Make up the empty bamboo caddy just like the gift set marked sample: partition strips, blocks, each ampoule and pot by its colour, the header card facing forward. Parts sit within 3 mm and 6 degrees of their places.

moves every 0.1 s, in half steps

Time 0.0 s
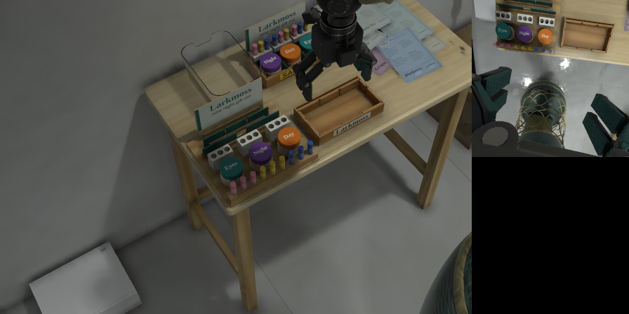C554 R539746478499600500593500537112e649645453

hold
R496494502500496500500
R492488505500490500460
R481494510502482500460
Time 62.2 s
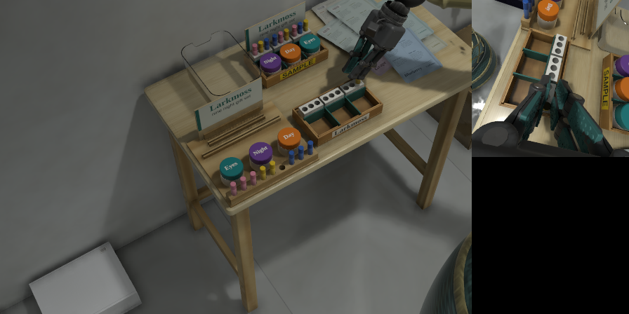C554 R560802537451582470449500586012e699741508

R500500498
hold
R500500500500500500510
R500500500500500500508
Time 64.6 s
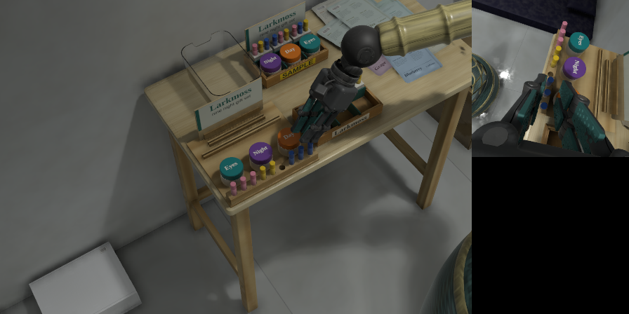C554 R528797488451582470448500586023e674729512

R500504498
hold
hold
R500510500
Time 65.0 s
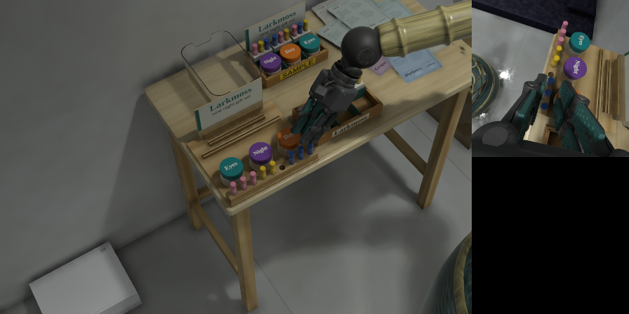C554 R528798488451582470448500586023e674729512

R500522500
R500528500
R498528500
R500524500
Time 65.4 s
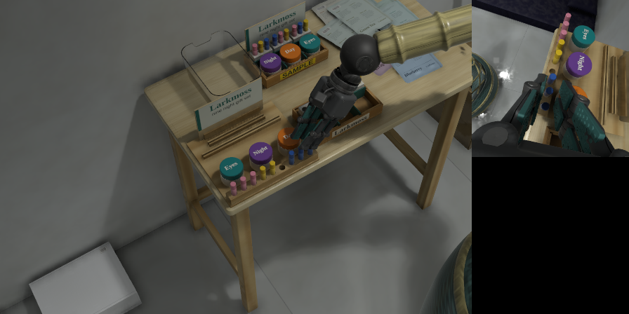C554 R528804488451582470448500585023e673731512

R500518500e498514502
R500510500
hold
hold
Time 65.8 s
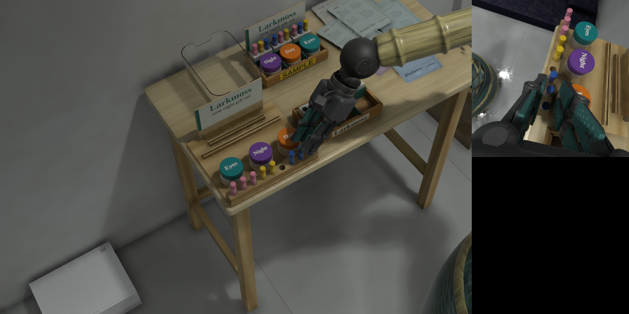C554 R528806488451582470448500585023e673733513

R500500498500500500485
hold
hold
hold
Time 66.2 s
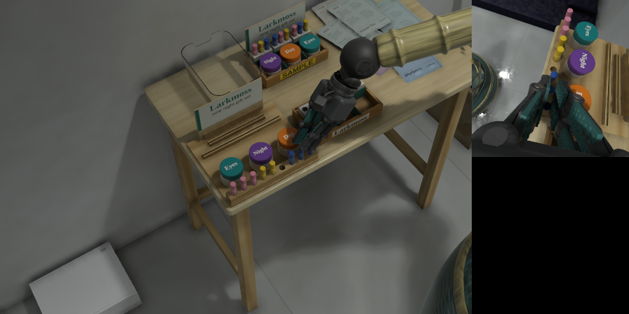C554 R528806488451582470448500585012e673733513

R500496500
R500484500500500500496
R500472500
R500464502
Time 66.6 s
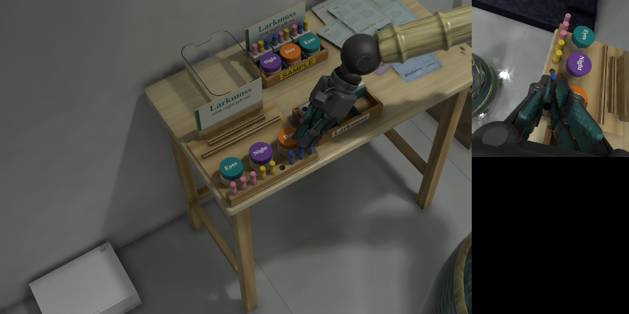C554 R528803488451582470448500586012e673731512

R505460508
R517462528e524494496
R529470551e538506496
R543478572e546514495
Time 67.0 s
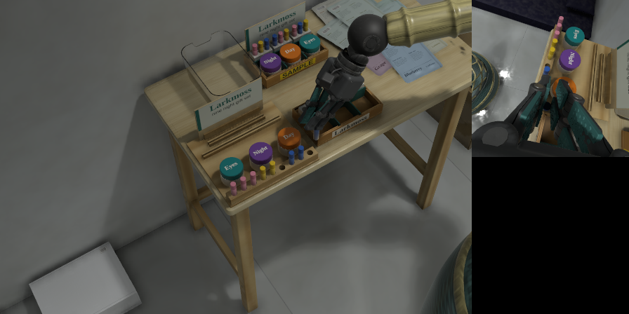C554 R533795496451582470448500586012e678730511

R551484587e554518495
R555484591e552516493
R553486591e544516494
R553486591e541512492
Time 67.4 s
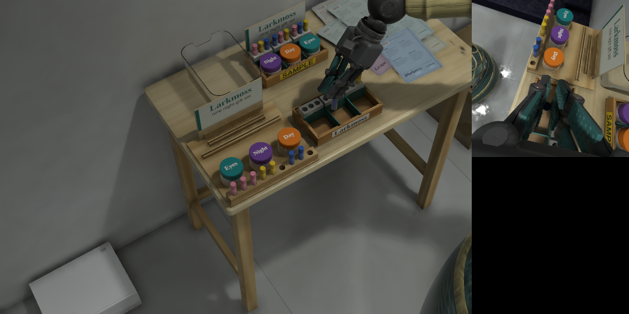C554 R545791516451582470448500585012e689734510

R553488591e533510493
R548490582e529510493
R539496568e520510496
R525504546e510510499
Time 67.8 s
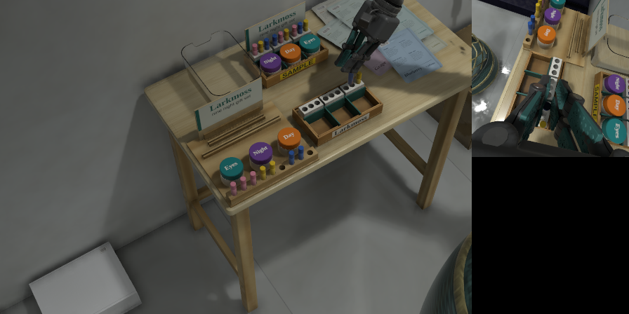C554 R554790531451582470448500585012e696736509

R512510523502502500500
R505510508
R500506502
R498504500
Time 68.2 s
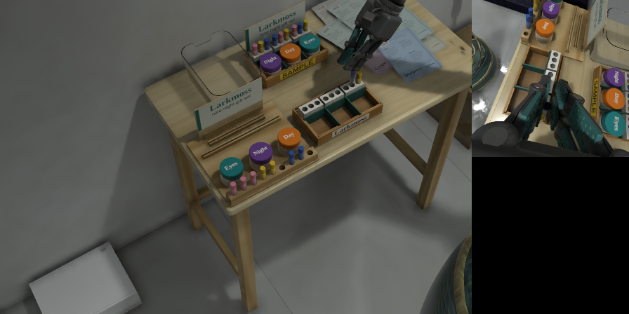C554 R556792535451582471449500586012e697737508

hold
hold
hold
R500510500
R500518500500500498500
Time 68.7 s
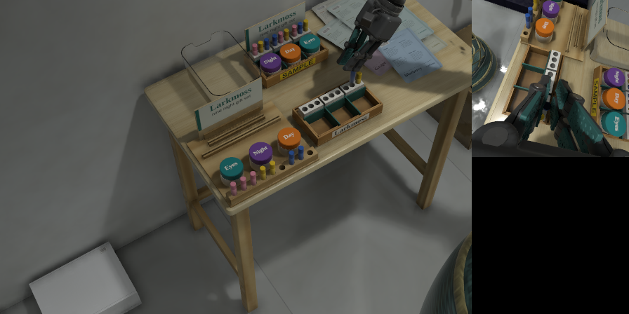C554 R556793535451582471449500586012e696737509

R500518500
R500512498
R500510498
R500512500
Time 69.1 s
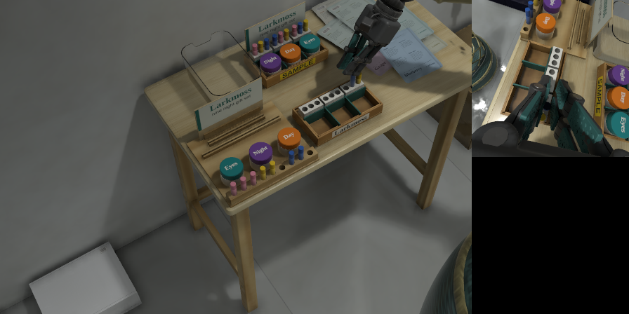C554 R556796534451582471449500586012e696738509

R498518500
R498524500
R500526498
R500520500
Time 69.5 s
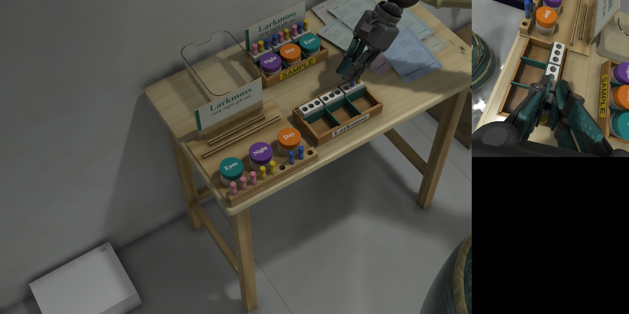C554 R556800535451582471449500586012e696740509

R500510500
hold
hold
hold
R500500500498500500510
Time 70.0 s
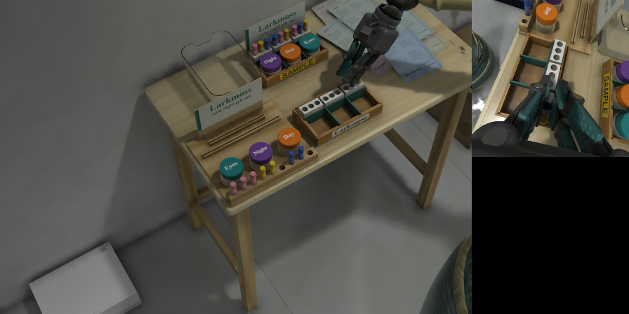C554 R556802535451582471449500586012e696741509

R500500498498500500508
R500500498500500500500
hold
R498492500e502504500
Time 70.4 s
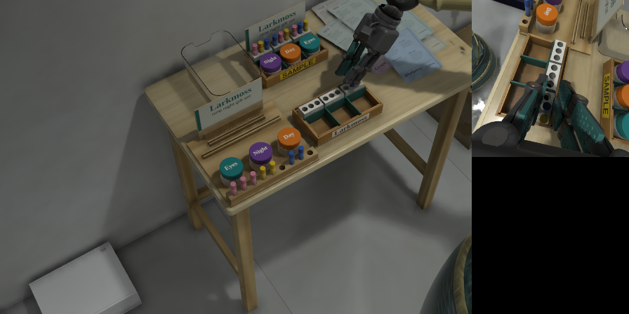C554 R556802534451582470449501586020e696741509

R498478500
R495468494
R484466481
R466474463500500500503
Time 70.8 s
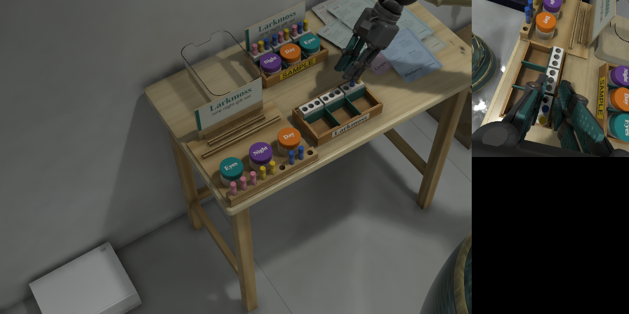C554 R555797533451582470449501586020e695739509

R450486447500498500503e469490507
R439494434e463488508
R432498426500500500500e455486509
R430498423e447486509
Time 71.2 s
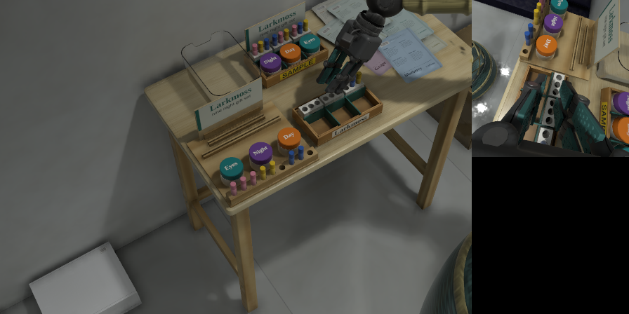C554 R542795520451582470448501586023e687735511

R430498421e444482508
R432498424e442480506
R432500424e440486506
R432500424
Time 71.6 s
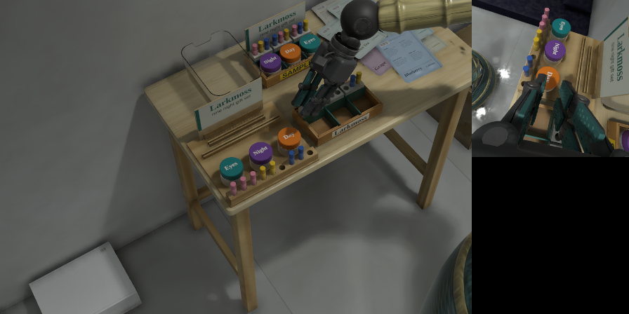C554 R527794503451582470449501586023e674732512

R430500423
R430500423e430480499
R430498423e427482497
R432500424e423480494
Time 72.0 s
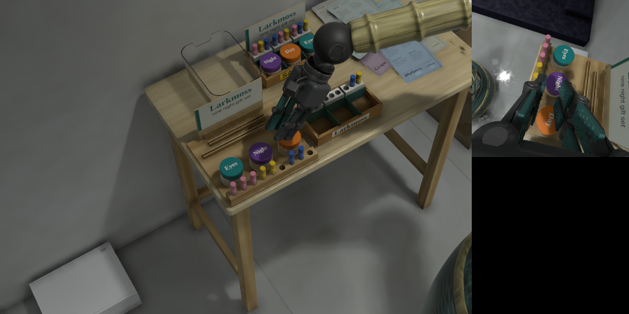C554 R512795486451582470448501586023e658727512

R432500424e425480491
R436502428e427482489
R446504439e435484488
R459508454500500502500e449492491
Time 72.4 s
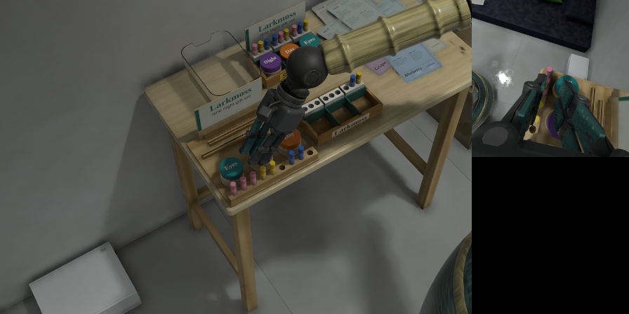C554 R498795471451582470448501586023e641723510

R477516474e469502495
R489516489e486506499
Re496506500
hold
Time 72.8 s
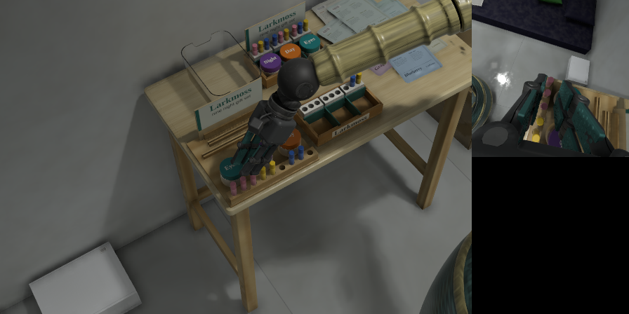C554 R494798467451582470448500586023e637723509

hold
hold
R500510500
R500522500
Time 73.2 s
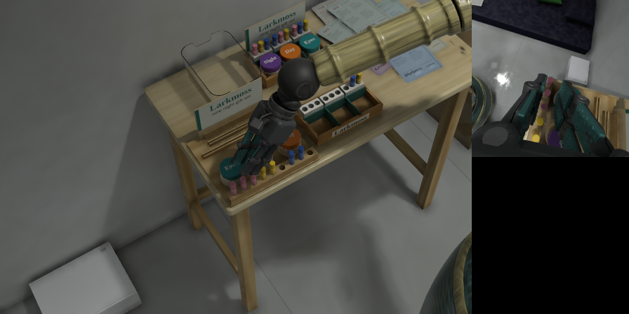C554 R494799467451582470448500586023e637723509

R500528500
R500528500
R502524498
R500518498
